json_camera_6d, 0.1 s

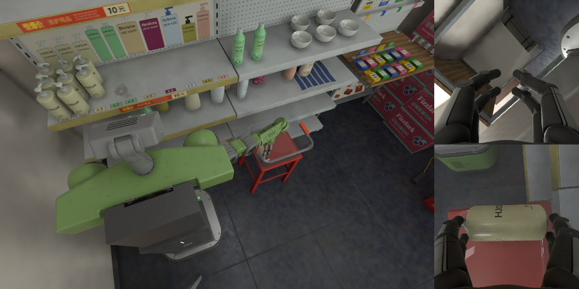R 308 13 1444, -33 53 78, -28 -85 46, 126, tips 18 -81 143, 18 80 143, -18 80 143, -18 -80 143. L -414 607 1276, 20 94 -29, 65 9 75, 20, tips 18 18 146, 18 -18 147, -18 -18 147, -18 18 147. Base. Camera 1863, 0 -47 -88
{"right": {"position": [0.308, 0.013, 1.444], "rotation": [-0.903, 0.065, -0.424, -0.275, -0.846, 0.456], "gripper": 0.126, "thumb": [0.018, -0.081, 0.143], "index": [0.018, 0.080, 0.143], "middle": [-0.018, 0.080, 0.143], "ring": [-0.018, -0.080, 0.143]}, "left": {"position": [-0.414, 0.607, 1.276], "rotation": [-0.732, 0.335, 0.594, 0.653, 0.094, 0.751], "gripper": 0.020, "thumb": [0.018, 0.018, 0.146], "index": [0.018, -0.018, 0.147], "middle": [-0.018, -0.018, 0.147], "ring": [-0.018, 0.018, 0.147]}, "base": [0.000, 0.000, 0.000]}

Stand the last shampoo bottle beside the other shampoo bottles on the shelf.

{"right": {"position": [0.308, 0.013, 1.444], "rotation": [-0.903, 0.065, -0.424, -0.275, -0.846, 0.456], "gripper": 0.126, "thumb": [0.018, -0.075, 0.146], "index": [0.018, 0.075, 0.146], "middle": [-0.018, 0.075, 0.146], "ring": [-0.018, -0.075, 0.146]}, "left": {"position": [-0.414, 0.607, 1.276], "rotation": [-0.731, 0.336, 0.595, 0.654, 0.094, 0.751], "gripper": 0.019, "thumb": [0.018, 0.018, 0.146], "index": [0.018, -0.017, 0.146], "middle": [-0.018, -0.018, 0.147], "ring": [-0.018, 0.018, 0.146]}, "base": [0.000, 0.000, 0.000]}
